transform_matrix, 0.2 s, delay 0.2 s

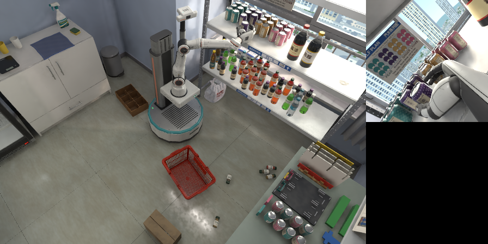R 268 611 1158, -73 67 -9, 68 73 -3, 75, tips 22 18 177, 34 114 178, 9 114 178, -14 58 87, -31 57 80. Base. Camera 1283 -1087 2333, -43 40 -81, 68 73 1
matrix: -0.045 0.678 -0.734 0.268 0.078 0.734 0.674 0.611 0.996 -0.027 -0.086 1.158; gripper: 0.075; thumb: 0.022 0.018 0.177; index: 0.034 0.114 0.178; middle: 0.009 0.114 0.178; ring: -0.014 0.058 0.087; little: -0.031 0.057 0.080
base: 0.000 0.000 0.000

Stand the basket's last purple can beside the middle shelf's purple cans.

matrix: -0.069 0.788 -0.612 0.281 0.138 0.615 0.776 0.589 0.988 -0.031 -0.152 1.153; gripper: 0.054; thumb: 0.022 0.031 0.177; index: 0.034 0.102 0.178; middle: 0.009 0.102 0.178; ring: -0.014 0.057 0.094; little: -0.030 0.056 0.084
base: 0.000 0.000 0.001
